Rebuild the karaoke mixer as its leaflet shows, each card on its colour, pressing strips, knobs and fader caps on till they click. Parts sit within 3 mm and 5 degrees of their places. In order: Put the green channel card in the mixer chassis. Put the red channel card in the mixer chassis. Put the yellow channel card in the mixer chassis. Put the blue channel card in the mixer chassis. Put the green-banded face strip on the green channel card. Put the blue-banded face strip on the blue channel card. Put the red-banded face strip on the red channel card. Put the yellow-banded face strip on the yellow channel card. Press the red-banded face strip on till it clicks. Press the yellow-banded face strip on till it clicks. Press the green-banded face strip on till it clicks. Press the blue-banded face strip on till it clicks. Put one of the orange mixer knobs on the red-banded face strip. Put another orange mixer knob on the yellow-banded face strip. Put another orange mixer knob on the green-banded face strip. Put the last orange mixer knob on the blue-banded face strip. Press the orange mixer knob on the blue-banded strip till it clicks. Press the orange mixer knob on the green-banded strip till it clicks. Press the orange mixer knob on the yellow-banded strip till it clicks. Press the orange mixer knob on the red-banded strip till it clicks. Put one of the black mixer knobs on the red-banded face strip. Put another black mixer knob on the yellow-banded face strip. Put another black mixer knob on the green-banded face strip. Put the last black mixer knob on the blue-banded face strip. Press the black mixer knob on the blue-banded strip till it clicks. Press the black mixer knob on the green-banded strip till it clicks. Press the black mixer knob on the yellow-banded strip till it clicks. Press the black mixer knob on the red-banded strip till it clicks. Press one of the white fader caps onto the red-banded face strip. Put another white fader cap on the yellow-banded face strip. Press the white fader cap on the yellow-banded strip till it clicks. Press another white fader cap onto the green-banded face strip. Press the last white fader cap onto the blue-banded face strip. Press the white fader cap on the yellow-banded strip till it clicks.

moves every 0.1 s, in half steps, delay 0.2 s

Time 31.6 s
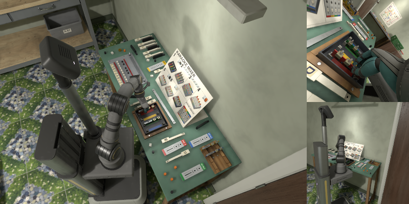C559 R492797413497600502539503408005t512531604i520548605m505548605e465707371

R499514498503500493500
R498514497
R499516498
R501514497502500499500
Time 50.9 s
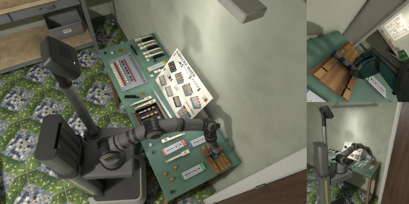C559 R592801342500600500542500409016t512525605i520554605m505554605e504732350

Rt500503500i500497500m500497500
Rt500505500i500495500m500495500
Rt500505500i500495500m500495500
Rt500505500i500495500m500495500
Rt500502500i500494500m500499500
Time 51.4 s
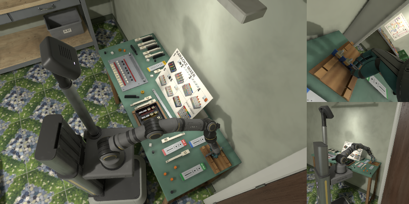C559 R592801343500600500542500409010t512528605i520551605m505551605e504732350

Rt501504499i500498499m500498499
Rt501511496i499496498m500495497
Rt502517493i498494496m499492496
R499496498t502519493i498492497m499492496
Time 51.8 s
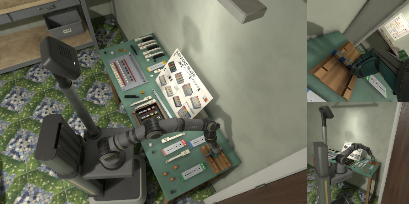C559 R592801342500600500542500409007t513529605i520548606m505549606e504732350

R499474498t502517493i498491497m499491496
R499446498i499491497
R490414504
R476394511
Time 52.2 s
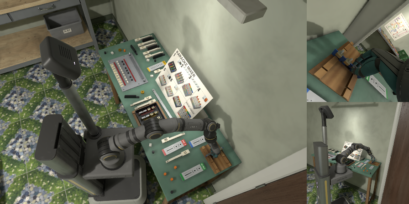C559 R592798342500600500542500409005t513531604i519549605m505549605e504730350

R444406524
R413430538501500502500e431410499
R388460547
R376480555504500502500
